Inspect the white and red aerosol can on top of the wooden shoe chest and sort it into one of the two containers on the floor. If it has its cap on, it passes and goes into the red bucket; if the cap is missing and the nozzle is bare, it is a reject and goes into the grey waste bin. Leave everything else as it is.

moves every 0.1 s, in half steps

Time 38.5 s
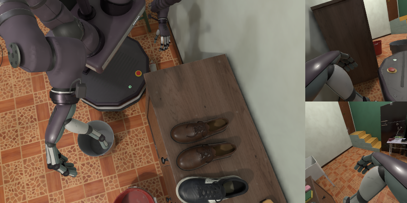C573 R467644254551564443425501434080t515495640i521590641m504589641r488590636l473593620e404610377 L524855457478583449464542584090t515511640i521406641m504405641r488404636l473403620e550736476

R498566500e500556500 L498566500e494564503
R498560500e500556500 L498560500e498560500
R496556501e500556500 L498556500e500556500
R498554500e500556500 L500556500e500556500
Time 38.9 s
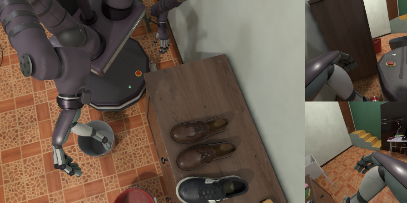C573 R467654254551564443425501434080t515495640i521590641m504589641r488590636l473593620e404619377 L524865457478583449464542584090t515511640i521406641m504405641r488404636l473403620e549747476

R498552500e500556500 L500554500e502554500
R498554500e500556500 L500554500e502556500
R498556500e500556500 L500556500e500556500
R498556500e500556500 L500554500e500556500
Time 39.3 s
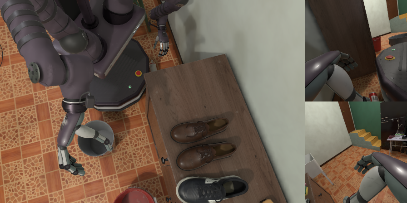C573 R467663254551564443425501434080t515495640i521590641m504589641r488590636l473593620e404628377 L524874457478583449464542584090t515511640i521406641m504405641r488404636l473403620e549756476

R498554500e500556500 L500554500e502554500
R498554500e500556500 L500554500e500556500
R498554500e500556500 L500554500e502554498
R498556500e500556500 L500556500e500556500
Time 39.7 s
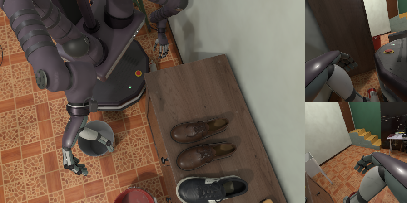C573 R467672254551564442425501434080t515495640i521590641m504589641r488590636l473593620e404637377 L524883457478583449464542584090t515511640i521406641m504405641r488404636l473403620e549765476

R498554500e500556500 L498554500e500556500
R498556500e500556500 L498556500e500556500
R498556500e500556500 L498556500e500556500
R498556500e500556500 L500556500e500556500
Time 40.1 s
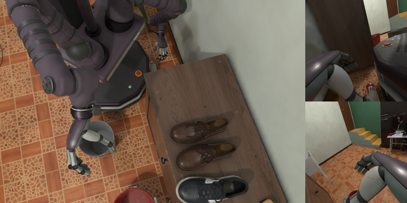C573 R467681254551564443425501434080t515495640i521590641m504589641r488590636l473593620e404646377 L524892457478583449464542584090t515511640i521406641m504405641r488404636l473403620e549774476

R498554500e500556500 L500554500e500556500
R498552500e500556500 L500552500e502554500
R498554500e500556500 L500554500e502554500
R498554500e500556500 L500554500e502554500
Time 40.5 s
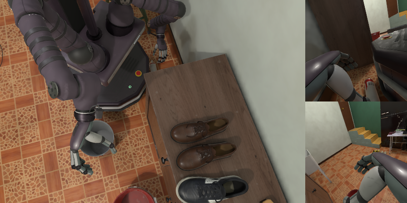C573 R467690254551564443425501434080t515495640i521590641m504589641r488590636l473593620e404655377 L524901457478583449464542584090t515511640i521406641m504405641r488404636l473403620e549783476

R500554500e500556500 L500554500e500556498
R500554500e500556500 L500554500e500554498
R500554500e500556500 L500552500e502554500
R498548500e500556500 L500548500e504550499
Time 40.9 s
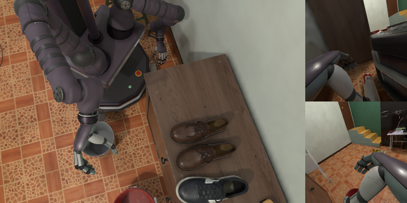C573 R467699254551564442425501434080t515495640i521590641m504589641r488590636l473593620e404664377 L524910457478583449464542584090t515511640i521406641m504405641r488404636l473403620e549792476

R498540502e500554500 L500540500e506544497
R498530502e500540500 L500530500e506532497
Re500524500 L500518500
hold
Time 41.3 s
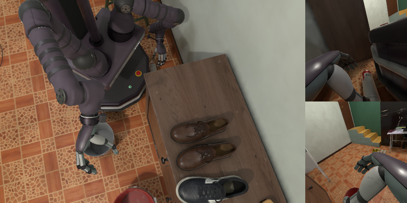C573 R467703254551564442425501434080t515495640i521590641m504589641r488590636l473593620e404671377 L524915457478583449464542584090t515511640i521406641m504405641r488404636l473403620e550797476

L500504500
R498502500
hold
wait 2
L485504496
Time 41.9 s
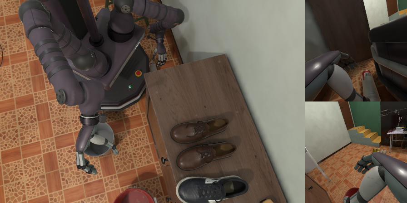C573 R467704254551564442425501434080t515495640i521590641m504589641r488590636l473593620e404671377 L524915457478583449464542584090t515511640i521406641m504405641r488404636l473403620e550798476

L470510490
L458526478
L457540468
L460554462
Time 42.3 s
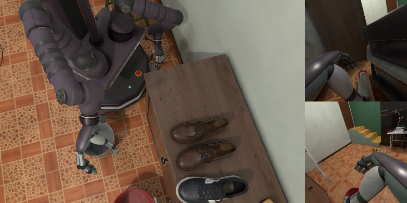C573 R467704254551564443425501434080t515495640i521590641m504589641r488590636l473593620e404671377 L519919455478583449464542584090t515511640i521406641m504405641r488404636l473403620e548801475

L468560463
L481552469
L494538477
L508520487501500496500
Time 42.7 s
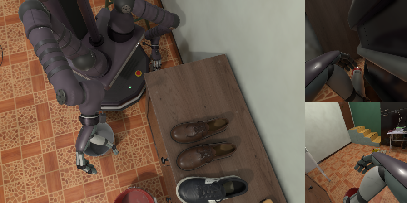C573 R467704254551564443425501434080t515495640i521590641m504589641r488590636l473593620e404671377 L515927449478583449464542583090t515511640i521406641m504405641r488404636l473403620e544808474

L518504497501500492500
L525490502502502486500
L533482505503504481500
L542478508503506477500
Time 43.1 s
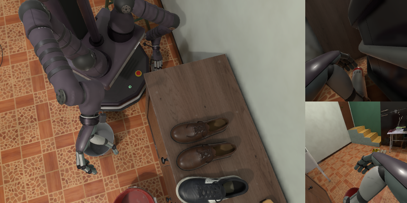C573 R467704254551564443425501434080t515495640i521590641m504589641r488590636l473593620e404671377 L519927449483585450468543584090t515511640i521406641m504405641r488404636l473403620e545807474

L548478509504508473500
L554484512504508471500e515478492
L560490511503508469500
L560500511503508467500
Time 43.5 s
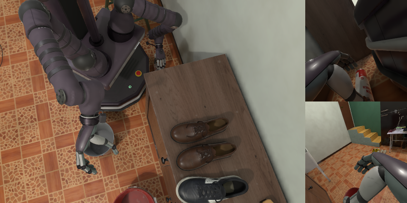C573 R467704254551564443425501434080t515495640i521590641m504589641r488590636l473593620e404671377 L527924451494588452478545586090t517510640i521406641m504405641r488404636l473403620e547803473

L558506511503508467500t497501500
L544498507502510473500
L527486502499512480500t494503499
L510478500499518478500t497504499
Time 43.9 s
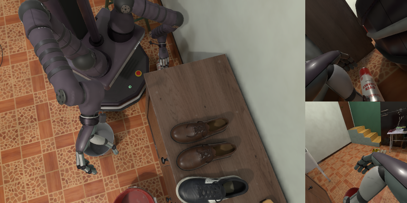C573 R467704254551564443425501434080t515495640i521590641m504589641r488590636l473593620e404671377 L536923452505589455489545588089t515509640i521406641m504405641r488404636l473403620e549800472

L504474501500526474500t498503499
L500474502503532469500t501500500
L501478504505534467500t502499500
L497478507505536467500
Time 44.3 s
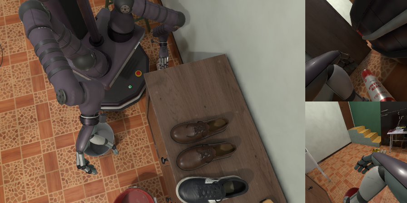C573 R467704254551564442425501434080t515495640i521590641m504589641r488590636l473593620e404671377 L536919453512588455510544589090t514511639i521406641m504405641r488404636l473403620e551797469

L496480511505536467500
L494482515505536467500
L493488517505536465500e506490473
L491492520507536465500
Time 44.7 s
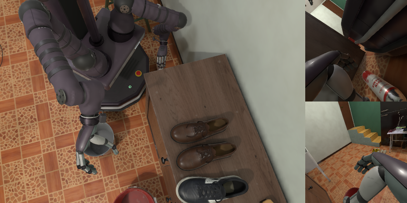C573 R467704254551564443425501434080t515495640i521590641m504589641r488590636l473593620e404671377 L536916455520587454536537585090t515510639i521406641m504405641r488404636l473403620e553794466

L491496520507536467500
L491498522507536467500
L489502522505536467500
L489504522505536467500
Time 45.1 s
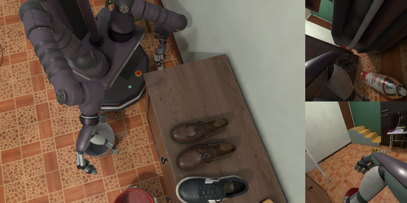C573 R467704254551564443425501434080t515495640i521590641m504589641r488590636l473593620e404672377 L535916458527584452559525577090t515510639i521406641m504405641r488404636l473403620e553794462

L489506522505536467500
L491506522507536467500
L489508522507536467500
L491508522507536467500
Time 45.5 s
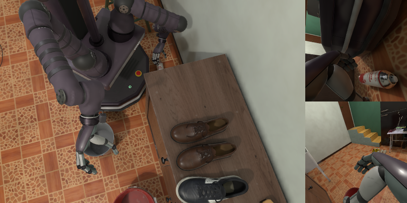C573 R467704254551564443425501434080t515495640i521590641m504589641r488590636l473593620e404672377 L534917461532580449576510564090t515510639i521406641m504405641r488404636l473403620e553794460

L489508522505536467500e495508479
L491506522505536465500
L489506522505534465500
L491506522507534467500
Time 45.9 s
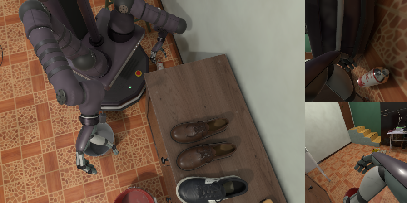C573 R467704254551564443425501434080t515495640i521590641m504589641r488590636l473593620e404672377 L532918465536575444588492547090t515510639i521406641m504405641r488404636l473403620e552795457

L491506520505532469500
L495506517506528473500
L496504515505522479500
L497502509504514487500
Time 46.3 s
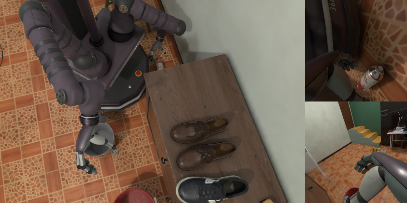C573 R467704254551564443425501434080t515495640i521590641m504589641r488590636l473593620e404672377 L531919467538570440592477532090t515510639i521406641m504405641r488404636l473403620e551796455

hold
hold
hold
hold
L502514498498502502500
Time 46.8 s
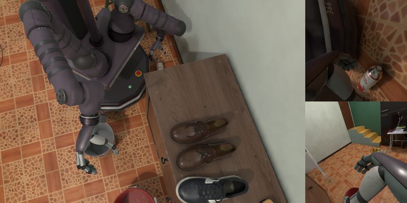C573 R467704254551564443425501434080t515495640i521590641m504589641r488590636l473593620e404672377 L531919468538570440592474529090t515510639i521406641m504405641r488404636l473403620e551796454

L501530494497504505500t500498500r500502500l500501500e493518517
L502548490495506509500t500499500i500501500m500502500e489526534
L502558486496508511500t500497500i500504500m500505500r500504500l500503500e489526546
L505564481496508511500t500493501m500502500e486528551
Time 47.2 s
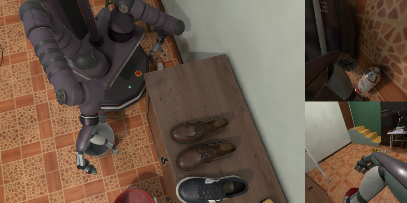C573 R467704254551564443425501434080t515495640i521590641m504589641r488590636l473593620e404672377 L531925466534570437594478526086t515508639i521407641m504407641r488407636l473404620e550800458

L507564479497508509500t500496500i500504500m500504500r500504500l500504500e483532549
L509560478t500493501i500503500m500502500r500503500e482534537
L509554478t501486501i500508500m500505500r500505500l500505500e483530531
L509544482t500498500i500502500m500501500e484524527
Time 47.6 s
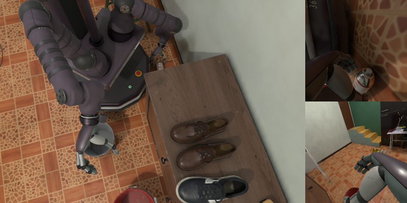C573 R467704254551564443425501434080t515495640i521590641m504589641r488590636l473593620e404672377 L532935463529570435596482523070t515498641i521413641m504411641r488412636l473409620e547805465

L508532485t500490499i500507499m500505499r500502500e490514524
L505520491t499507499i500499500m500502500
hold
hold
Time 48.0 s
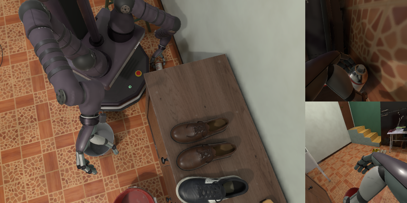C573 R467704254551564443425501434080t515495640i521590641m504589641r488590636l473593620e404672377 L533940461529570435596482523070t515499640i521415641m504414640r488414636l473411620e545807468

Lt500495500i500507500r500506500l500507500
Lt501488500i500512500r500512500l500513500
Li500507500r500512500l500513500
Lt500493500i500496500r500512500l500512500
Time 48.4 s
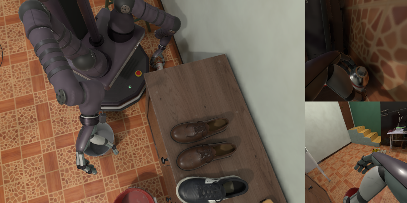C573 R467704254551564443425501434080t515495640i521590641m504589641r488590636l473593620e404672377 L533940461529570435596482523058t515492640i521424641m504414641r488425636l473424620e545807468

Lt500501500i500503499m500502500r500499500l500498500
Lt501486499i500513498m500506499
Lt501471495i499521496m500510498
Lt502467493i499519495m500509498r500503499
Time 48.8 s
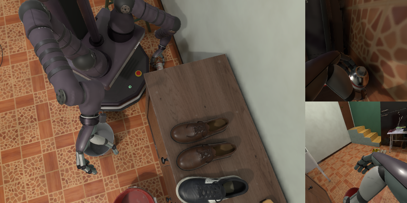C573 R467704254551564443425501434080t515495640i521590641m504589641r488590636l473593620e404672377 L533940461529570435596482523051t515489640i521425640m504421639r488424636l473422620e545807468

Lt503466492i499525494m500510499r500506499l500502500
Li499526493l500505500
hold
Lt503466492m500508498
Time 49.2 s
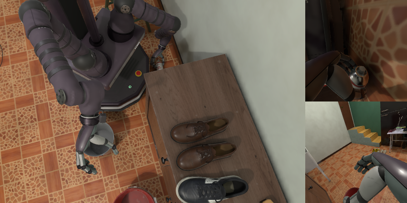C573 R467704254551564443425501434080t515495640i521590641m504589641r488590636l473593620e404672377 L533940461529570435596482523049t516488640i522425641m504422640r487426636l473427620e545807468

Lr501505499
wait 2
L508478497507496495500
L513454492515494492500
L518422483524488486500
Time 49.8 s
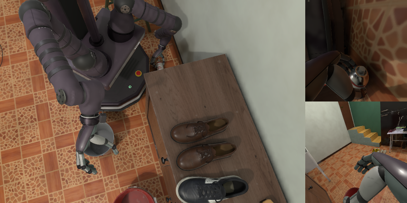C573 R467704254551564442425501434080t515495640i521590641m504589641r488590636l473593620e404672377 L534937460531572438595480524049t516488640i522425641m504422640r488426636l473427620e548803467

L520402475532484485500
L521390466537478488500e551360415
L520388460539474492500
L521390450540470494500
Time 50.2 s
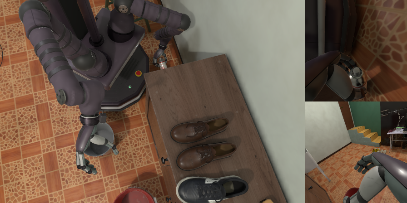C573 R467704254551564442425501434080t515495640i521590641m504589641r488590636l473593620e404672377 L539922457542580457590468529049t516488640i522425641m504422640r488429635l473427620e556782454

L521390442538468496500t501466491i497526492
L522390432536466496500r500503500
L520390424536464498500
L519388416534462499500
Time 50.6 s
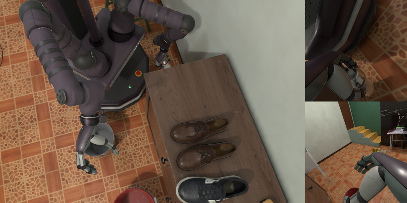C573 R467704254551564442425501434080t515495640i521590641m504589641r488590636l473593620e404672377 L543905448549585483583459537049t516488640i521425641m504422640r488431635l473427620e556760435

L517384412534460499500
L512380409533460501500
L504378408531460503500
L496374412527460504500
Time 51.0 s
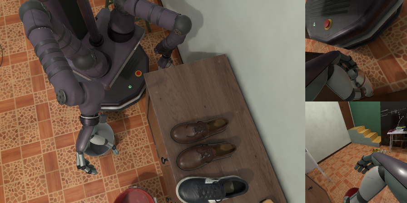C573 R467704254551564442425501434080t515495640i521590641m504589641r488590636l473593620e404672377 L545887436549586510575452546049t516488640i521425641m504422640r488431635l473427620e544736417

L487374419525462504500
L483384432521466505500
L479400447517472505500
L485432466511480504500
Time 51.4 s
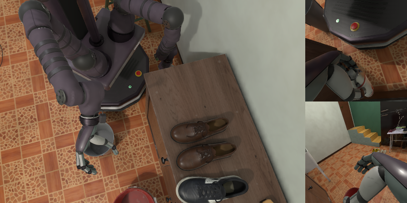C573 R467704254551564443425501434080t515495640i521590641m504589641r488590636l473593620e404672377 L543868425543585530567448553049t516488640i521425641m504422640r488431635l473427620e531716413

hold
hold
hold
hold
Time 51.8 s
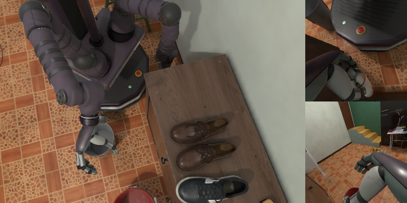C573 R467704254551564443425501434080t515495640i521590641m504589641r488590636l473593620e404672377 L542863423540585534565447555049t516488640i521425641m504422640r488431635l473427620e528712413

hold
L500498500500500498500
hold
hold
Le488500488
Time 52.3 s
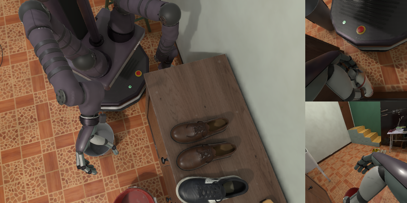C573 R467704254551564443425501434080t515495640i521590641m504589641r488590636l473593620e404672377 L542863423541585534564447555049t516488640i521425641m504422640r488431635l473427620e528712413

Le481500481
Le476502473
Le471502470
Le466506465
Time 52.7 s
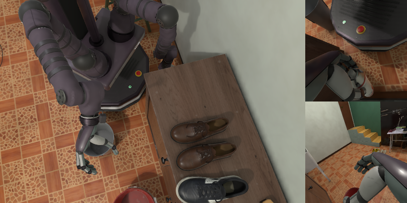C573 R467704254551564443425501434080t515495640i521590641m504589641r488590636l473593620e404671377 L542863423541585534564447555049t516488640i521425641m504422640r488431635l473427620e525712410

Le459508458
Le452512451
Le442520442
Le431528434
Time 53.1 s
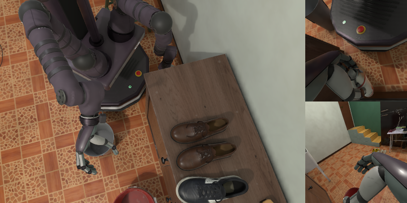C573 R467704254551564443425501434080t515495640i521590641m504589641r488590636l473593620e404671377 L542864423541585534564447555049t516488640i521425641m504422640r488431635l473427620e519714403

Le422536429
L493478497502498502500e439506461
L486454490505496507500t501466492m501508498r500501500e476458514
L477426483508494513500e504414564
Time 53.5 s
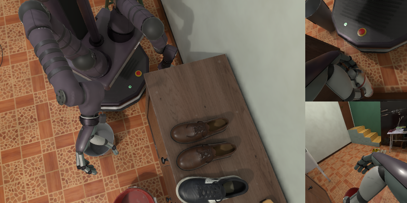C573 R467704254551564443425501434080t515495640i521590641m504589641r488590636l473593620e404671377 L540860422538585536565448555049t515488640i521425641m504422640r488431635l473427620e509715396

L472410478508492515500e490404568
L468400477508492515500e457414549
L459388472509492517500e417426525
L447378472509494519500
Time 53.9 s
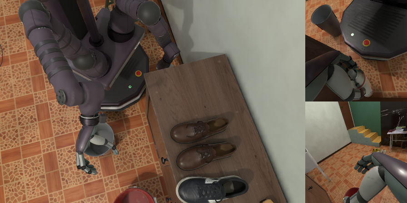C573 R467704254551564443425501434080t515495640i521590641m504589641r488590636l473593620e404671377 L534844417529587541567451556049t514488640i521425641m504422640r488430636l473427620e504700404

L437372469509498521500
L428374467507502519500
L421378464503508518500
L415382461498512514500
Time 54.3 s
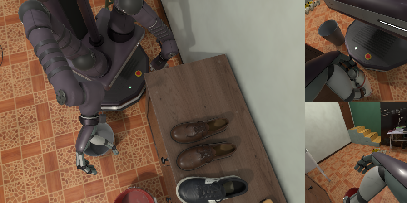C573 R467704254551564443425501434080t515495640i521590641m504589641r488590636l473593620e404671377 L523824412521588542573457553049t514488640i521425641m504422640r488430636l473427620e486689409

L408388458494518513500
L404392454492520511500
L399398451490524512500
L397404447487526510500
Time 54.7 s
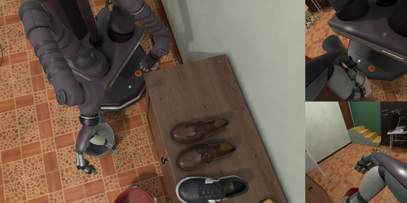C573 R467704254551564443425501434080t515495640i521590641m504589641r488590636l473593620e404671377 L507807404520592535582465546049t514488640i521425641m504422640r488430636l473427620e470679422

L396410443485528510500
L395416437485528508500
L396422431487526506500
L397428423486524504500t504466492m501508498r500503499
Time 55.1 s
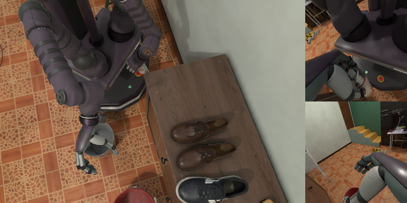C573 R467704254551564443425501434080t515495640i521590641m504589641r488590636l473593620e404671377 L491794392521595525589471535049t514488640i521425641m504422640r488430636l473427620e461674436

L400436414488520502500e454500529
L402444406490514500500e451508508
L409456395491504497500e451516481
L417468383495496497500e474518464
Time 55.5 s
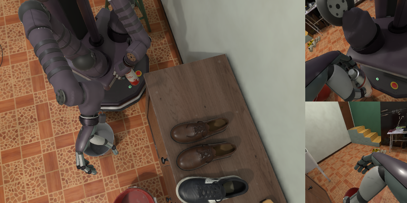C573 R467704254551564443425501434080t515495640i521590641m504589641r488590636l473593620e404671377 L476786376523596519591472531049t516488640i521425641m504423640r487431635l473427620e454674439

L426482374499484494500e496520446
L437494368501474492500e505526430
L445506367503462491500e506532422
L454516372503456491500e495542416
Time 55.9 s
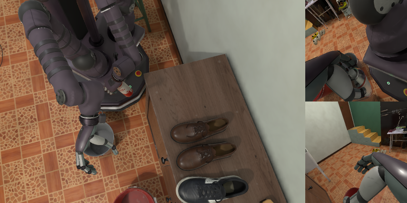C573 R467704254551564442425501434080t515495640i521590641m504589641r488590636l473593620e404671377 L465785356524594524584467543049t516488640i521425641m504423640r487431635l473427620e452678429

L459524381503450493500
L465530390503450493500
L468534398501448496500
L467538406499448496500
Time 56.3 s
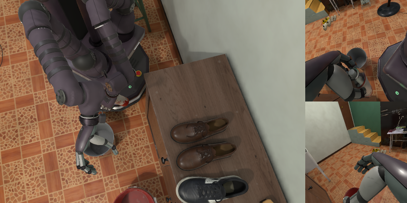C573 R467704254551564443425501434080t515495640i521590641m504589641r488590636l473593620e404672377 L459790338519593533568463563049t516488640i521425641m504423640r487431635l473427620e448687416

L466542412498448498500
L463546417496448499500
L459550421494448501500
L456554424490448502500
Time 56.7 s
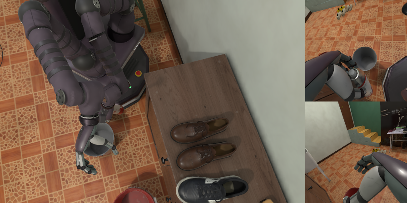C573 R467704254551564443425501434080t515495640i521590641m504589641r488590636l473593620e404672377 L452798325510593536548464580049t516488640i521425641m504423640r487431635l473427620e442697407

L450558427488448504500
L445562432485450506500
L437566435483452509500t501466492i498527492r501501500
L432570438479452509500e481536481
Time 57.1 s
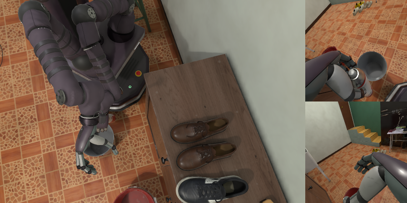C573 R467704254551564443425501434080t515495640i521590641m504589641r488590636l473593620e404672377 L441808313497595530525472592049t515488640i521425641m504423640r488431635l473427620e436705402

L426572439475454510500e506524477
L427570445474456512500e528514473
L439556457477466510500e531510475
L455540469483474507500e529508479
